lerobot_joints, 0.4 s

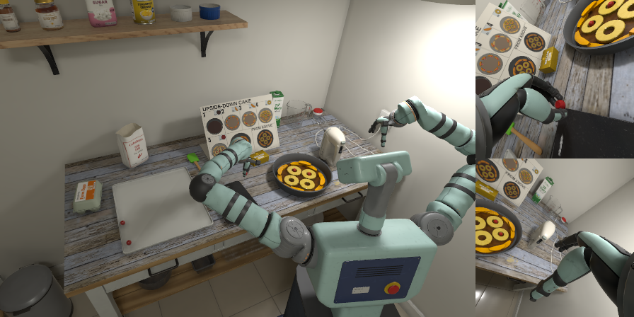R joints 137 81 -76 108 -118 113 -158, 471 -198 342, 0 0 -100, 100 0 0, 81, tips 13 -10 103, 18 89 104, 3 90 105. L joints 112 90 -97 106 114 -63 38, 550 310 107, -12 4 -99, -94 32 13, 15, tips 13 -25 105, 20 -53 106, 5 -52 105. Torso joints 167. Base. Camera -413 461 964, 78 -9 -62, -9 -100 4
{"right_j1.pos": 136.8, "right_j2.pos": 80.8, "right_j3.pos": -76.2, "right_j4.pos": 108.5, "right_j5.pos": -117.9, "right_j6.pos": 112.8, "right_j7.pos": -158.1, "right_grip.pos": 100, "right_thumb_x.pos": 12.6, "right_thumb_y.pos": -10.4, "right_thumb_z.pos": 103.3, "right_index_x.pos": 17.8, "right_index_y.pos": 89.0, "right_index_z.pos": 104.3, "right_middle_x.pos": 3.4, "right_middle_y.pos": 89.6, "right_middle_z.pos": 105.3, "left_j1.pos": 112.4, "left_j2.pos": 90.3, "left_j3.pos": -96.8, "left_j4.pos": 105.7, "left_j5.pos": 113.8, "left_j6.pos": -63.0, "left_j7.pos": 38.0, "left_grip.pos": 18, "left_thumb_x.pos": 12.6, "left_thumb_y.pos": -24.7, "left_thumb_z.pos": 104.8, "left_index_x.pos": 20.0, "left_index_y.pos": -52.7, "left_index_z.pos": 105.7, "left_middle_x.pos": 5.1, "left_middle_y.pos": -51.6, "left_middle_z.pos": 105.1, "t1.pos": 166.7, "forward.pos": 0.0, "left.pos": 0.0, "turn_left.pos": 0.0}

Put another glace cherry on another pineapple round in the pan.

{"right_j1.pos": 136.8, "right_j2.pos": 80.9, "right_j3.pos": -76.1, "right_j4.pos": 108.5, "right_j5.pos": -117.9, "right_j6.pos": 112.7, "right_j7.pos": -158.1, "right_grip.pos": 100, "right_thumb_x.pos": 12.6, "right_thumb_y.pos": -10.3, "right_thumb_z.pos": 103.3, "right_index_x.pos": 17.8, "right_index_y.pos": 89.0, "right_index_z.pos": 104.3, "right_middle_x.pos": 3.4, "right_middle_y.pos": 89.6, "right_middle_z.pos": 105.3, "left_j1.pos": 115.9, "left_j2.pos": 76.7, "left_j3.pos": -97.5, "left_j4.pos": 104.7, "left_j5.pos": 111.6, "left_j6.pos": -61.5, "left_j7.pos": 44.6, "left_grip.pos": 15, "left_thumb_x.pos": 12.9, "left_thumb_y.pos": -26.9, "left_thumb_z.pos": 103.9, "left_index_x.pos": 20.0, "left_index_y.pos": -51.4, "left_index_z.pos": 105.3, "left_middle_x.pos": 5.1, "left_middle_y.pos": -50.9, "left_middle_z.pos": 104.9, "t1.pos": 166.9, "forward.pos": 0.0, "left.pos": 0.0, "turn_left.pos": 0.0}
